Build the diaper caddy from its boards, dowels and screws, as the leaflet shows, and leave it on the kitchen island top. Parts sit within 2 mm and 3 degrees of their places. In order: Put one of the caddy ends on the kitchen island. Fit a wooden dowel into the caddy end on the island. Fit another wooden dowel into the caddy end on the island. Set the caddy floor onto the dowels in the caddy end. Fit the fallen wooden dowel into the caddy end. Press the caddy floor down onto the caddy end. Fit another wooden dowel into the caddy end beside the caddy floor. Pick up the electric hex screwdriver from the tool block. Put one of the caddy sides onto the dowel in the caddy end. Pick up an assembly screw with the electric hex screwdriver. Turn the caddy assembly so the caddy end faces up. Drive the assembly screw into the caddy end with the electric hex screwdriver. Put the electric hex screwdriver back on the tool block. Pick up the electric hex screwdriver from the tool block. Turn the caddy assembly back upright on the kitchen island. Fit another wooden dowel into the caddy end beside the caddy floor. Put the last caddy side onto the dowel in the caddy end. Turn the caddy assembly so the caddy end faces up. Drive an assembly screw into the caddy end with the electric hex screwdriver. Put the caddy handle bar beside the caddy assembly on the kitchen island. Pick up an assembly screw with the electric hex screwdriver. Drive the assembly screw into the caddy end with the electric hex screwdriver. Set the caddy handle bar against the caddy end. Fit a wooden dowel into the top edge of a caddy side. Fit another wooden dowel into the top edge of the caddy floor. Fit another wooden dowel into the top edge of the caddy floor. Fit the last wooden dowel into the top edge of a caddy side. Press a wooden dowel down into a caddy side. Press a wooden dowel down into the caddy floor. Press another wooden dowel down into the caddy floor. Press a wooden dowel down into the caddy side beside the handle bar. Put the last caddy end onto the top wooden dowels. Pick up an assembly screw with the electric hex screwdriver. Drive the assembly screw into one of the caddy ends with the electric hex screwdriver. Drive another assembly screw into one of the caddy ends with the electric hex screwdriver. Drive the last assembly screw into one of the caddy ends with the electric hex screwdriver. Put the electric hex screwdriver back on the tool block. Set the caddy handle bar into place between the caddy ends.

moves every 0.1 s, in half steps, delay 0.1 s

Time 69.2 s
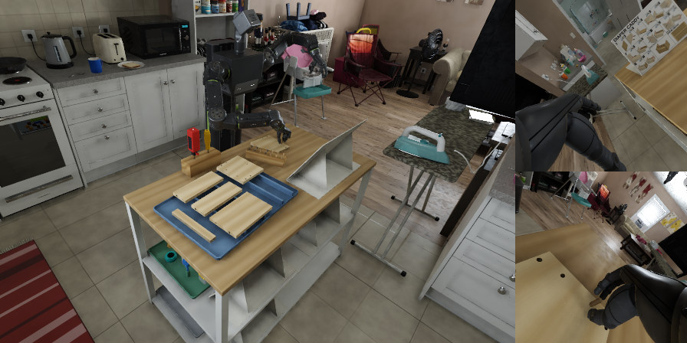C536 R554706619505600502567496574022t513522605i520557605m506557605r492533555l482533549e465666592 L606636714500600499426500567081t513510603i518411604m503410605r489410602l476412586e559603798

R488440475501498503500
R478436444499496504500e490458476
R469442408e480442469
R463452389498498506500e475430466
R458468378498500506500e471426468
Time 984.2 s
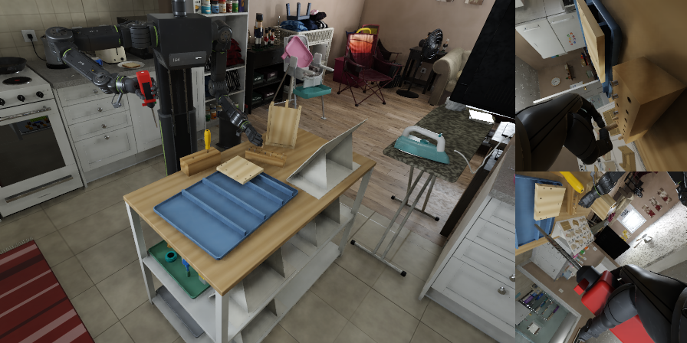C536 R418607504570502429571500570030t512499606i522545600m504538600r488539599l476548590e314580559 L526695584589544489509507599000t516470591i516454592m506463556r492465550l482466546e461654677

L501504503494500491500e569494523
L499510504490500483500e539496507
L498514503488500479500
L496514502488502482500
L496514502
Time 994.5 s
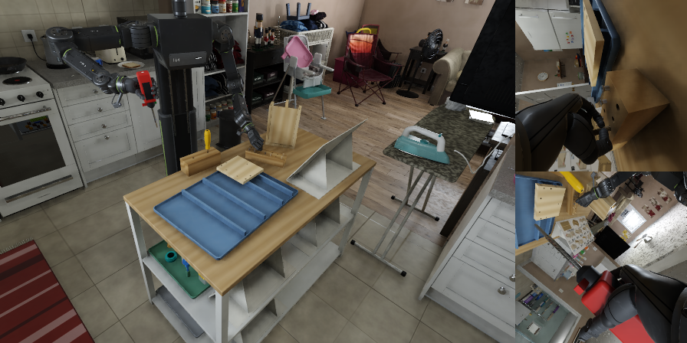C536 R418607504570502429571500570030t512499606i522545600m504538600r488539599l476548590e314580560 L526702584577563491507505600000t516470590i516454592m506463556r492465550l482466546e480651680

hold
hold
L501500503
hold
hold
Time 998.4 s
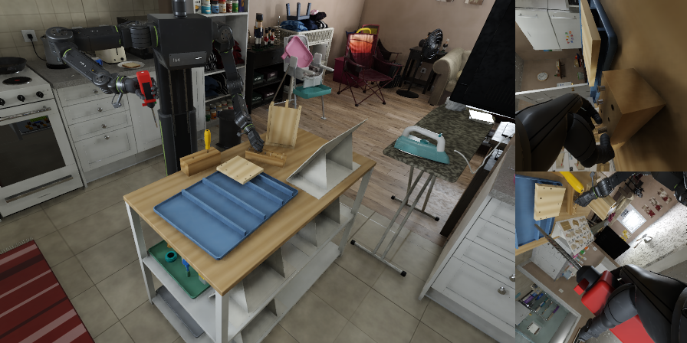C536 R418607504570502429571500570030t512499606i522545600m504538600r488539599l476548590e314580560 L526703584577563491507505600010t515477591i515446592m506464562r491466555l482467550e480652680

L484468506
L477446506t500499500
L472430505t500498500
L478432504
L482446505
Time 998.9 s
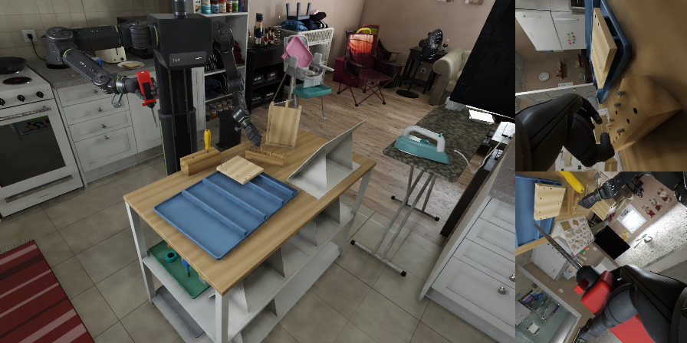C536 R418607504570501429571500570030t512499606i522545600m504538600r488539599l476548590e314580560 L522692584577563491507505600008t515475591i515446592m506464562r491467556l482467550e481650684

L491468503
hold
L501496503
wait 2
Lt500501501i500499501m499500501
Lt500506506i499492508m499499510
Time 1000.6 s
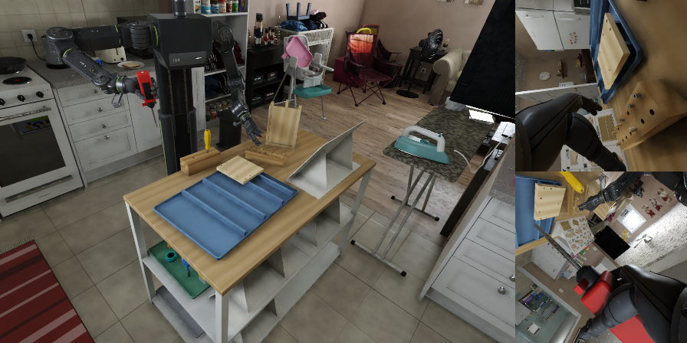C536 R418607504570502429571500570030t512499606i522545600m504538600r488539599l476548590e314580560 L521689584573568493504506600075t513505604i520418606m505418605r491467556l482467550e482650684

L516502501496480555500t500488500i500511500m500512500
L517504500494476564500t500489500i500510500m500512500
L519506501495474567500t500488500i500510500m500512500
L519504501495474570500t500488500i500511500m500512500
L519504501495476567500t500489500i500512500m500512500
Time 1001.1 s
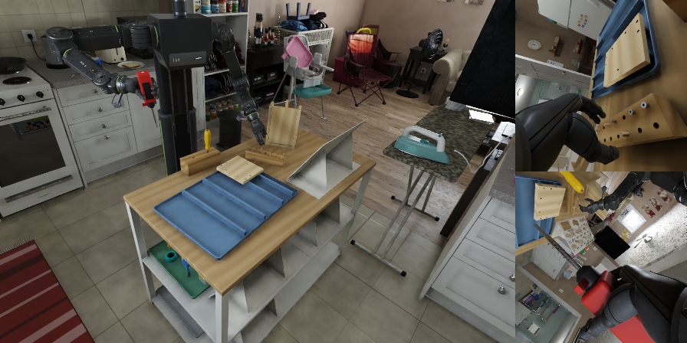C536 R418607504570502429571500570030t512499606i522545600m504538600r488539599l476548590e314580560 L523691584537593500484507598040t513487605i520435606m505436605r491467556l482467550e490648680

L518504503495478560500t500490500i500506500m500505500
L515504503496482548500t500497500i500506500m500505500
L510502502497486537500t500496500
L507502505499492526500t500498499i500504499
Lt500492498i499505499m500504499r500500498l501500498
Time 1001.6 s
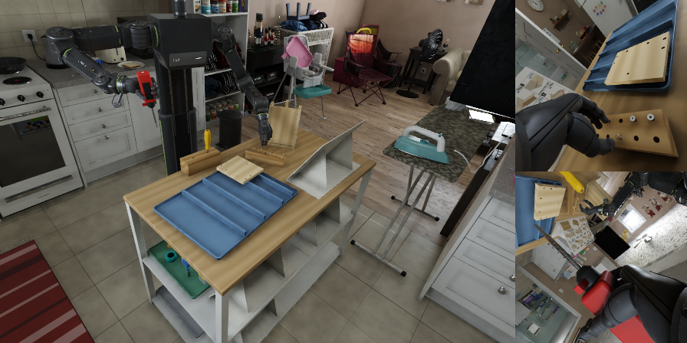C536 R418607504570502429571500570030t512499606i522545600m504538600r488539599l476548590e314580560 L525692584503600500470501595022t513479605i520444606m505444605r491467556l482467550e495646677

L502500504498498506500t500499500i500501500m500501500r500499500l501501500
L501500503i500499500m500499500
Lt500502501r500500501
hold
hold
hold
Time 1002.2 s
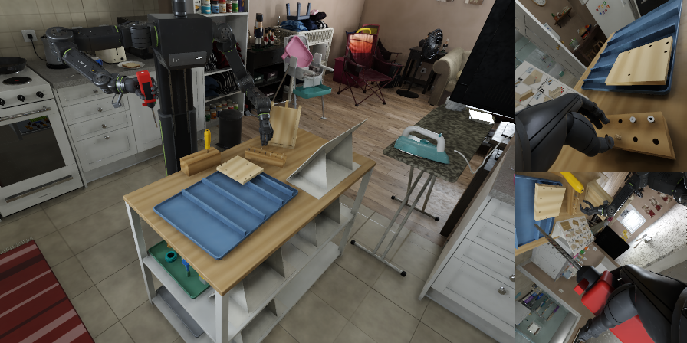C536 R418607504570502429571500570030t512499606i522545600m504538600r488539599l476548590e314580560 L525692584500600500469500595020t513477605i520445605m505444605r491466556l482468550e495646677

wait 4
L501506503
L501516503
L499528502
L499536502
L499534502
L499530504
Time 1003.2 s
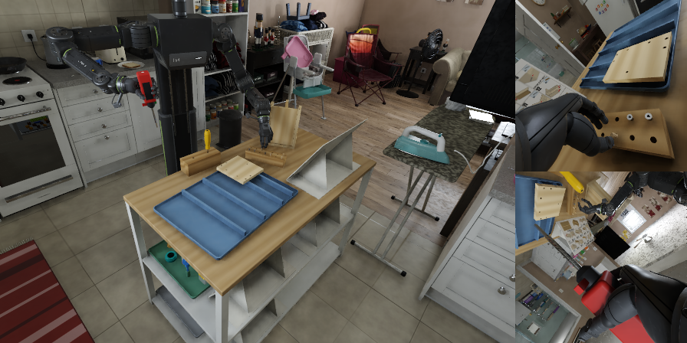C536 R418607504570502429571500570030t512499606i522545600m504538600r488539599l476548590e314580560 L525697584500600500469500595020t513477605i520445605m505444605r491466556l482468550e494647676

L499522504
L501514503
L501508503
hold
hold
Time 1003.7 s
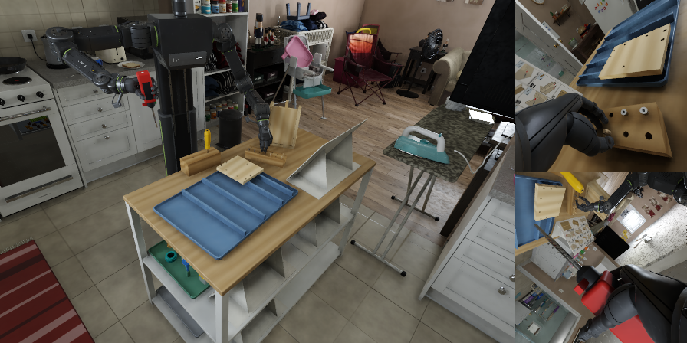C536 R418607504570502429571500570030t512499606i522545600m504538600r488539599l476548590e314580560 L525701584500600500469500595020t513477605i520445605m505444605r491466556l482468550e493647676

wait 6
Lt500494500i500504500m500505500
hold
L501502503500500500500i500504500m500505500
Lt500493499i500504500m500505500
Lt500493499i500504500m500505500
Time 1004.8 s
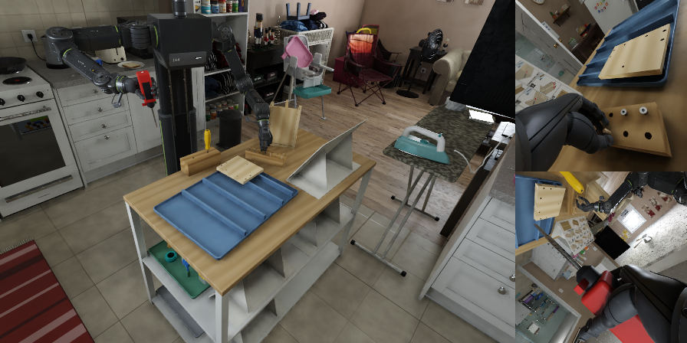C536 R418607504570501429571500570030t512499606i522545600m504538600r488539599l476548590e314580559 L525701584500600500469500595013t513474605i520449605m505449605r491466556l482468550e493647676

Li500504500m500505500
Lt500495500i500505500m500505500
Lt500495500i500505500m500505500
Lt500495500i500505500
Lt500496498i500501499m500501499
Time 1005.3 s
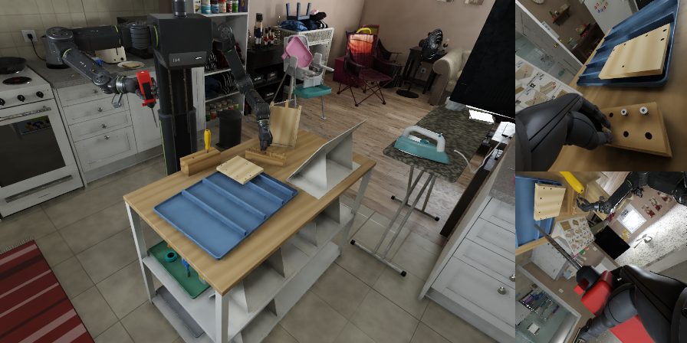C536 R418607504570502429571500570030t512499606i522545600m504538600r488539599l476548590e314580559 L525701584500600500469500595002t512469605i520454606m505456606r491466556l482468550e493647676

Lt501493497i499502498m500501498r500500498l500499499
Ll500500498
Lt501491498i499504499m500503499r500500497
Lt501492498l500500498
Li499505499m500502500r500500498l501500498
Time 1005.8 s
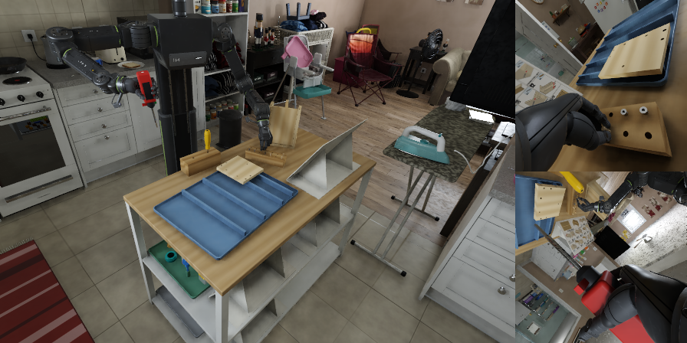C536 R418607504570502429571500570030t512499606i522545600m504538600r488539599l476548590e314580559 L525701584500600500469500595000t512468604i520454605m505458604r492467553l482468548e493647676

Lr500500498
Ll500499498
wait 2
L501500503r500499499
L501498503
hold
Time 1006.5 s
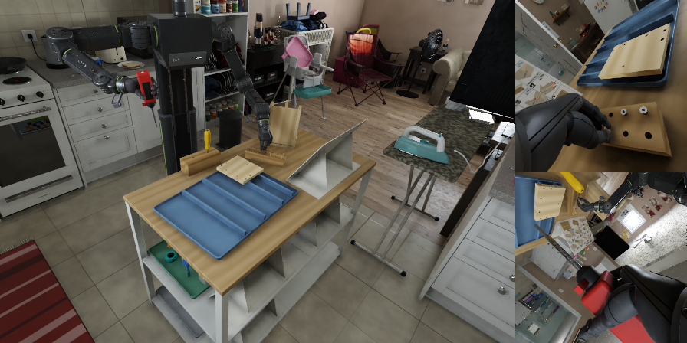C536 R418607504570502429571500570030t512499606i522545600m504538600r488539599l476548590e314580559 L525701584500600500469500595000t512468605i520455606m505458605r492466550l482466545e493647676

hold
hold
hold
hold
hold
hold
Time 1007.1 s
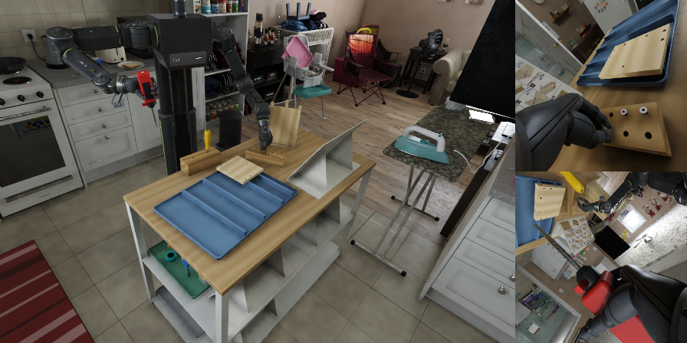C536 R418607504570502429571500570030t512499606i522545600m504538600r488539599l476548590e314580560 L525701584500600500469500595000t512468605i520455606m505458605r492466550l482466545e493647676

hold
hold
hold
hold
hold
Li498505498m500500501r500499499
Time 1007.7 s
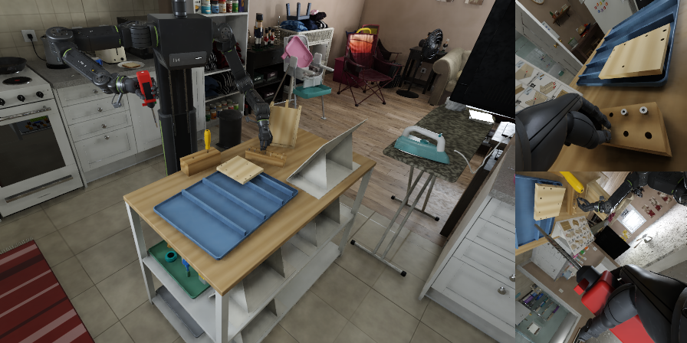C536 R418607504570502429571500570030t512499606i522545600m504538600r488539599l476548590e314580560 L525701584500600500469500595000t512468605i520455606m505458605r492466550l482466545e493647676

hold
L499498502
L499498504t502494499i499504499
L499496504r500500501
L499494504i499505498
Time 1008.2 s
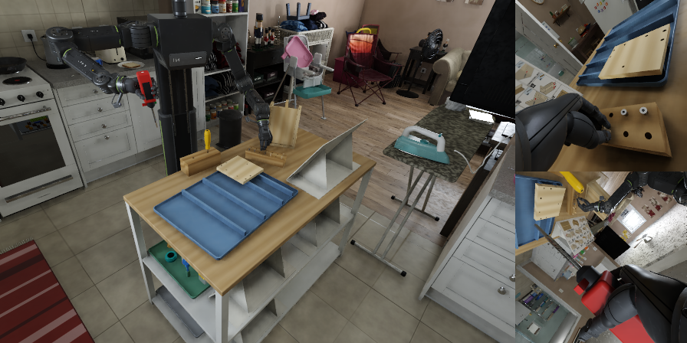C536 R418607504570502429571500570030t512499606i522545600m504538600r488539599l476548590e314580560 L525701584500600500469500595000t513467605i520454606m505458606r492465550l482466545e493647676

L499492504t501495498
L499488504
L501486503
L499484502
L501482503
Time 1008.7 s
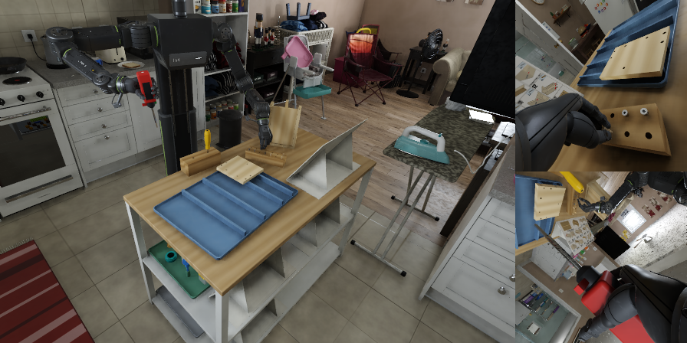C536 R418607504570502429571500570030t512499606i522545600m504538600r488539599l476548590e314580560 L525699585500600500469500595000t513468605i520454606m505458606r492465550l482466545e494647677

L501480503
L501478503
L499478502
L501482503
hold
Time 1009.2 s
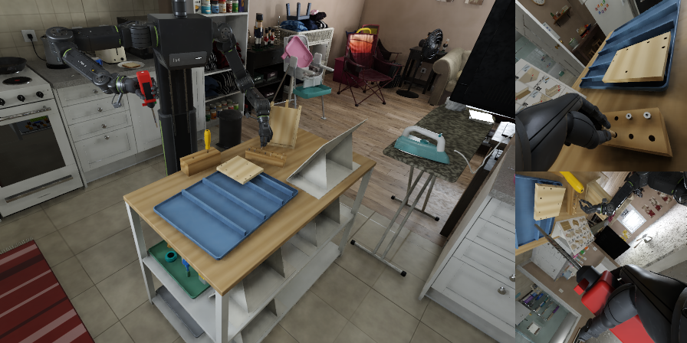C536 R418607504570502429571500570030t512499606i522545600m504538600r488539599l476548590e314580560 L525695585500600500469500595000t513468605i520454605m505458606r492465550l482466545e495646678

hold
L501498503
hold
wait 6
L505476506
L515452510
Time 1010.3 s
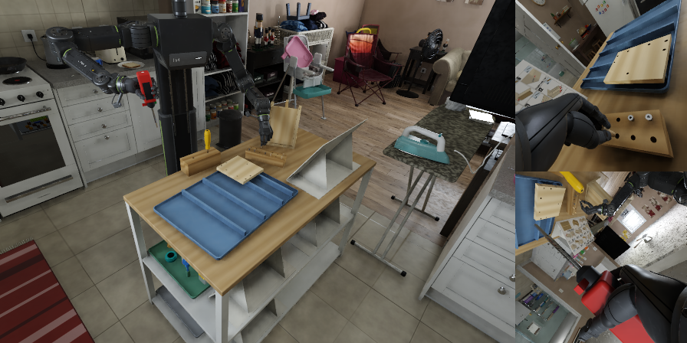C536 R418607504570502429571500570030t512499606i522545600m504538600r488539599l476548590e314580560 L525693585500600500469500595000t513468605i520454605m505458606r492465550l482466545e495646678

L536428525497500501500
L558418540496500499500
L572412550494500498500
L579410555494500498500t500494498m500500499
L578408556493500500500t500493498m500501499
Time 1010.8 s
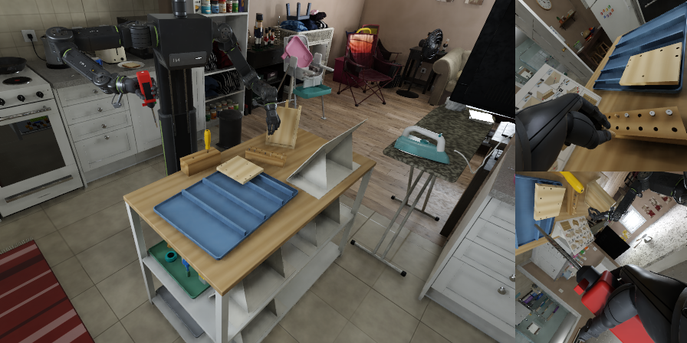C536 R418607504570502429571500570030t512499606i522545600m504538600r488539599l476548590e314580560 L537676592501600497469503595000t513468605i520454605m505458605r492465550l482466545e504639685

L576408560493500500500r500500499
L574408561493500500500
L572408565494502498500t501494498
L573410567495500497500
L574414568495500497500e525452537
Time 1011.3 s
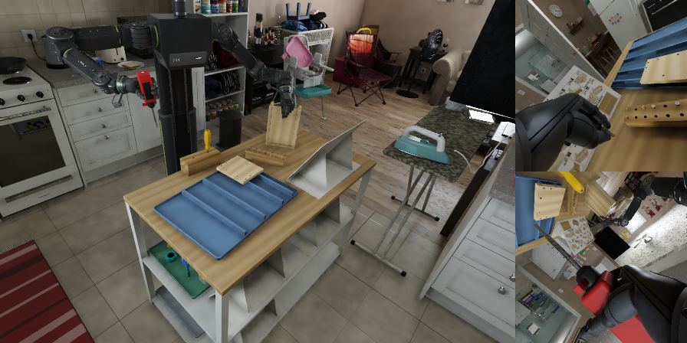C536 R419607504570502429571500570030t512499606i522545600m504538600r488539599l476548590e314580560 L553657604502600492470508595000t512467604i520454605m505458605r492465550l482466545e512628695

L576418570496500495500e521456529
L577424568496500495500
L572444565497500493500
L563468553497500491500
L543502537
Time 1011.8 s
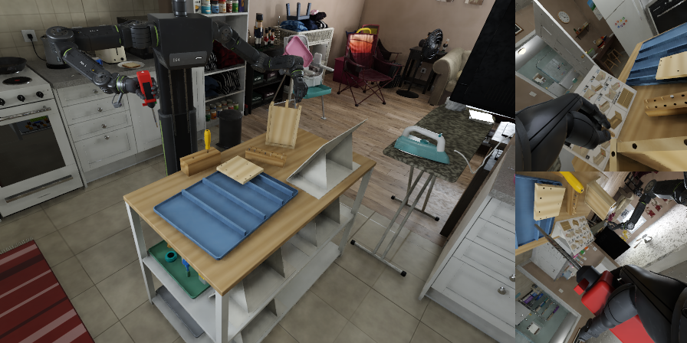C536 R419607504570502429571500570030t512499606i522545600m504538600r488539599l476548590e314580559 L569643618506599489470512595000t512467604i520454605m505458605r492465550l482466545e516620701

L522526520
L506536509
L498530503
hold
hold
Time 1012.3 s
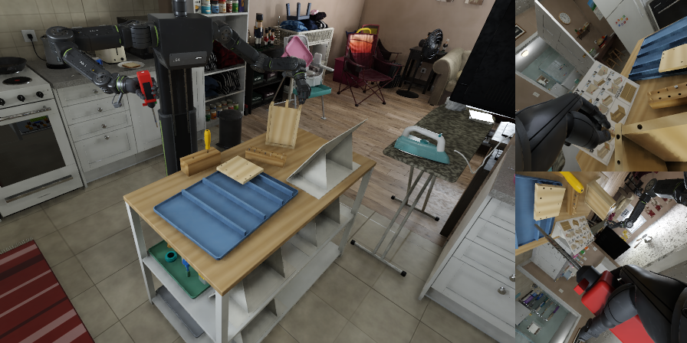C536 R419607504570502429571500570030t512499606i522545600m504538600r488539599l476548590e314580559 L572648620508599489470513595000t512467604i520454605m505458605r492465550l482466545e514622701

L499500502
Lt502494498i499506498
hold
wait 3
Lt502495499
Li499504499m500500499
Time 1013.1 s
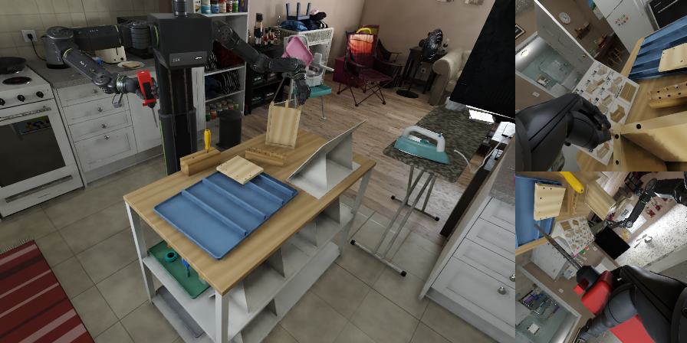C536 R419607504570502429571500570030t512499606i522545600m504538600r488539599l476548590e314580559 L572648620508599489470513595000t512467604i520455606m505458605r492465550l482466545e514622701

Lr500500501
hold
L499502504498500503500i499505498l500500501
L499506504497500505500
L499508504
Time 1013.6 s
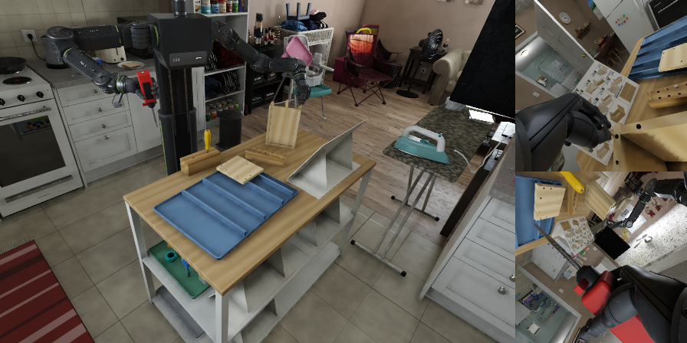C536 R419607504570502429571500570030t512499606i522545600m504538600r488539599l476548590e314580559 L572648620507599488470513594000t513467605i520454606m505458604r492465551l482466546e514622701

L498506503t500495498i499503499m500502500
L498506503
hold
L499504502
L499504502
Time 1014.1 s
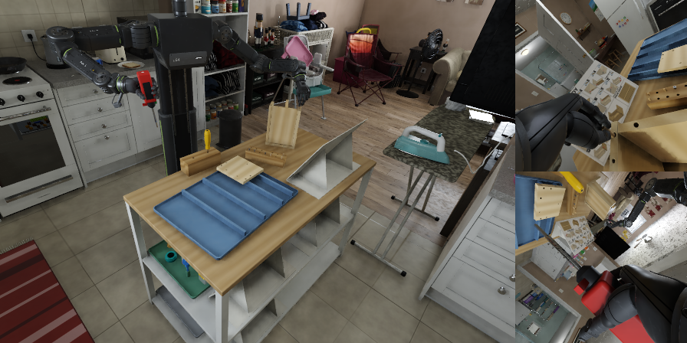C536 R419607504570502429571500570030t512499606i522545600m504538600r488539599l476548590e314580559 L572650620506599487470514594000t512467604i521454606m505459605r492465551l482466546e514623701

hold
hold
hold
hold
Lt501495499
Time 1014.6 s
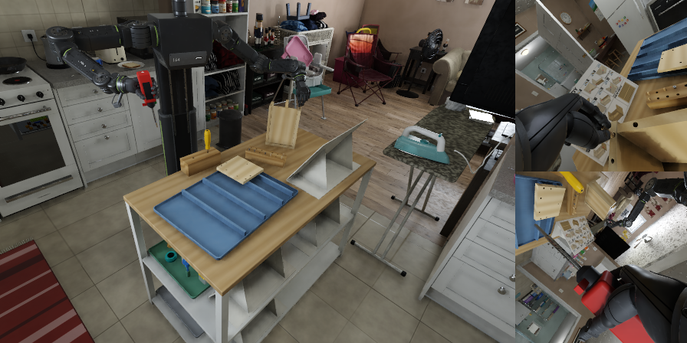C536 R419607504570502429571500570030t512499606i522545600m504538600r488539599l476548590e314580559 L572650620506599487470514594000t512466604i521454606m505459605r492465551l482466546e514623701

Li499504498m500501499
Lt501494498r500500499l501500499
Lt501494498
hold
L499496502
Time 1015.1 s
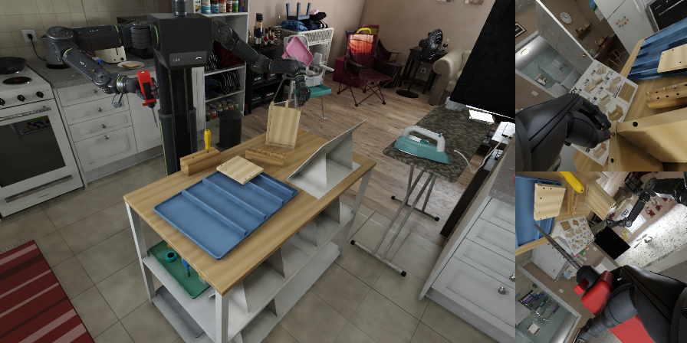C536 R419607504570502429571500570030t512499606i522545600m504538600r488539599l476548590e314580559 L572651620506599487470514594000t512465604i521454605m505459604r492465550l482466545e514623701

L501494503498500503500
L501494503494500505500
L502498504489500509500
L501500506487500508500
L501500506490500508500
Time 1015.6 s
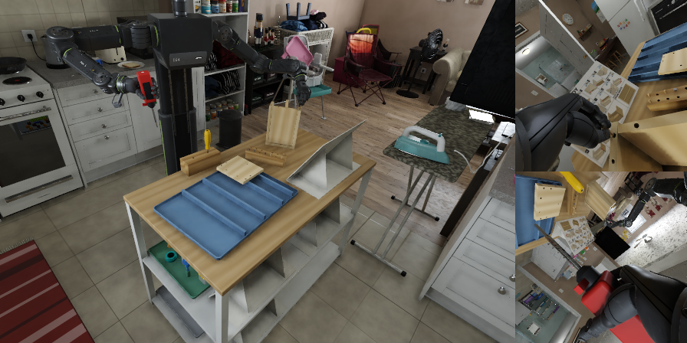C536 R419607504570502429571500570030t512499606i522545600m504538600r488539599l476548590e314580559 L572650620502599483469516594000t512465604i521454605m505459604r492465550l482466545e513623700

L499500504
hold
hold
hold
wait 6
L497498501507500505500
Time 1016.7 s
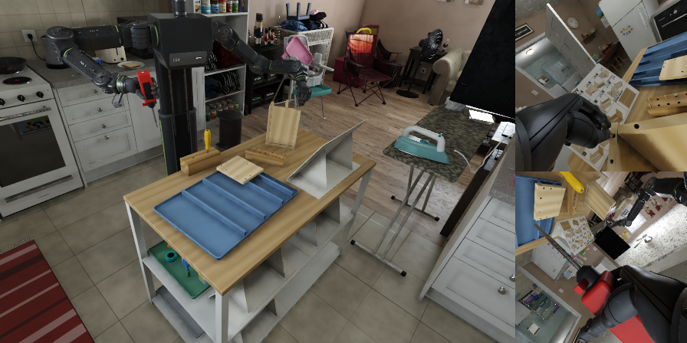C536 R419607504570502429571500570030t512499606i522545600m504538600r488539599l476548590e314580559 L572650620500598480469519593000t512465604i521454605m505459604r492465550l482466545e513624700

L498498499513500506500
hold
hold
L498500503502500501500
hold
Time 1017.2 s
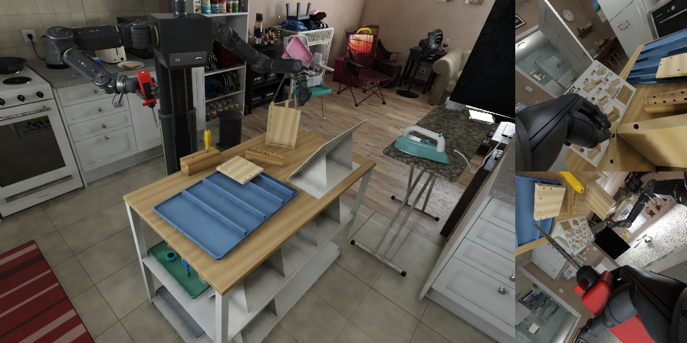C536 R419607504570502429571500570030t512499606i522545600m504538600r488539599l476548590e314580559 L572650620497599486468512594000t512465604i521454605m505459604r492465550l482466545e515622699

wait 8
L499500502
L501502503
hold
L501504503
L499502502
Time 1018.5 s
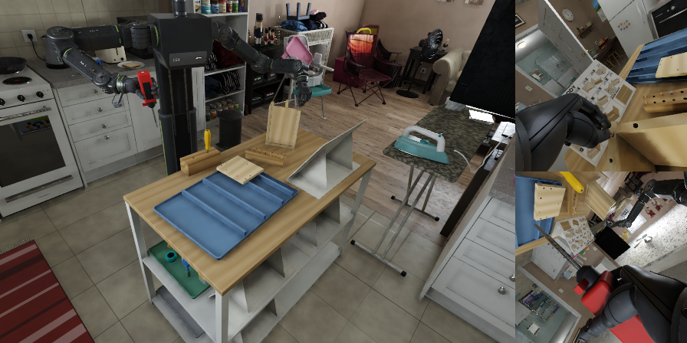C536 R419607504570502429571500570030t512499606i522545600m504538600r488539599l476548590e314580559 L572651620496599486468512594000t512465604i521454605m505459604r492465550l482466545e515622699

hold
L499500502
Lt501496499
Lt501495499
hold
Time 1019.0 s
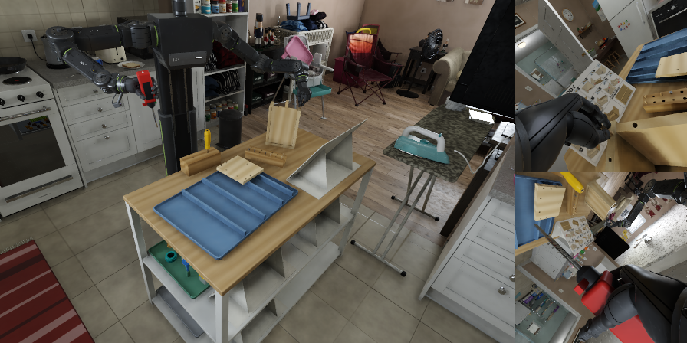C536 R419607504570502429571500570030t512499606i522545600m504538600r488539599l476548590e314580559 L572651620496599486468512594000t512466604i521454605m505460604r492465550l482466545e515622699

Lt501494498
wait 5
L499504502
L499506502
L499508502
L499510502
hold
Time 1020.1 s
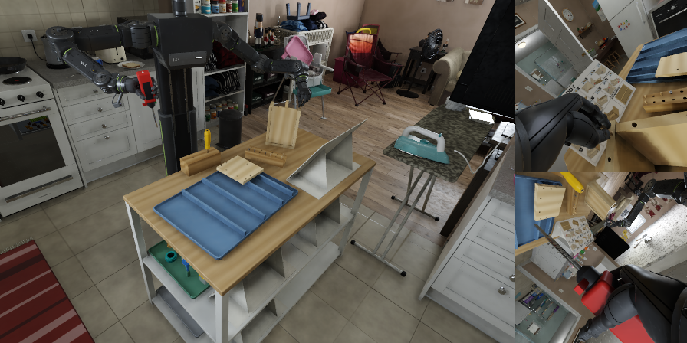C536 R418607504570502429571500570030t512499606i522545600m504538600r488539599l476548590e314580559 L572651620497599486468512594000t512465604i521454605m505460604r492465550l482466545e515622699

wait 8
L499500502
hold
hold
hold
L499498502
hold
hold
L499500502
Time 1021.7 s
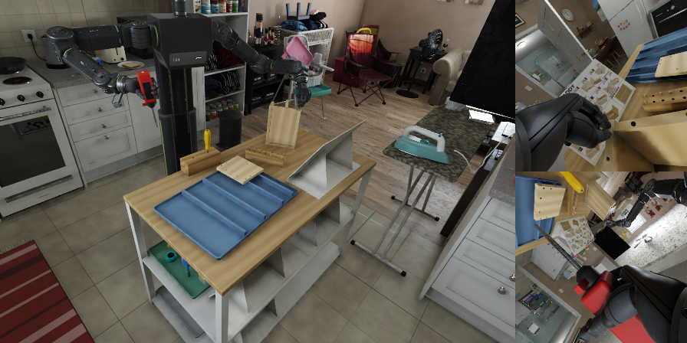C536 R419607504570502429571500570030t512499606i522545600m504538600r488539599l476548590e314580559 L572652620496599486468512594000t512466604i521454605m505460604r492465550l482466545e515622699

L499498502
Lt501495498
Lt501496498m500499500
Lt501497498m500498500
Lt501496498m500499500
Lt501498499i499502499m500497501
Lt501505500i499496500m500491502r500501502l500500502
Lt501511501i500491500m500485502r500501504l500501503
Lt500511501i501491500m500486502
Lt500508501i500492500m500490501r500500503
Li499497500m500497500l500500501
